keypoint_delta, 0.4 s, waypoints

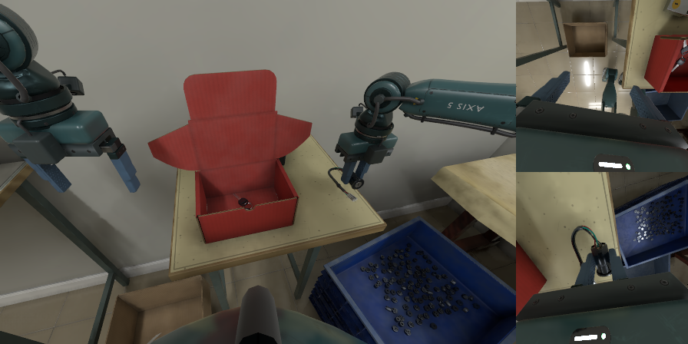R 234 346 375, 0 100 0, 97 0 23, 26. L -271 242 246, 0 100 0, 100 0 0, 110. Base. Head 0 41. Camera 400, 0 66 75, 100 0 0

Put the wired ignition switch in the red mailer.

R500473500525499506476499495 L500500500 B500500500
